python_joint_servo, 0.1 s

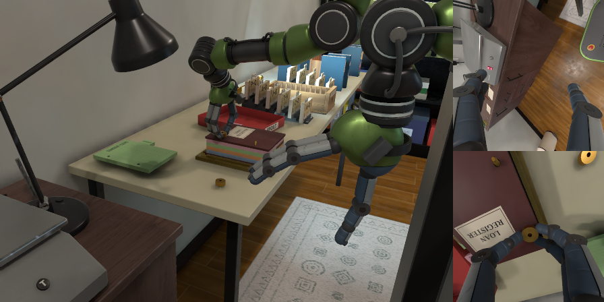R joints 24 3 76 -37 -92 -71, 390 -410 891, 0 1 -100, 64 77 0, 17, tips 0 -17 144, 12 20 146, -12 16 146. L joints -14 -49 136 1 -91 14, 233 219 1026, 59 -1 -81, -81 0 -59, 126, tips 0 75 145, 12 -74 147, -12 -74 147. Torso joints 838. Base. Camera 306 674 1286, 6 -92 -39, -100 -8 3
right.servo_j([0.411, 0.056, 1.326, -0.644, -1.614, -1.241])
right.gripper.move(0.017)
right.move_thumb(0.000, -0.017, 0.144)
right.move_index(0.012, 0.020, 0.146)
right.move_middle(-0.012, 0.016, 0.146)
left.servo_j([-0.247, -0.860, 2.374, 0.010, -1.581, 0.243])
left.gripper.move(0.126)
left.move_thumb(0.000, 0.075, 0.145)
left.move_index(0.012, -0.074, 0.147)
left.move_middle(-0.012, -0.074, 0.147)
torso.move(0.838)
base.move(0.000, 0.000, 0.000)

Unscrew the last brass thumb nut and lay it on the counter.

right.servo_j([0.412, -0.054, 1.452, -0.685, -1.263, -1.684])
right.gripper.move(0.003)
right.move_thumb(0.000, -0.009, 0.142)
right.move_index(0.012, 0.012, 0.144)
right.move_middle(-0.012, 0.011, 0.144)
left.servo_j([-0.253, -0.860, 2.374, 0.010, -1.581, 0.248])
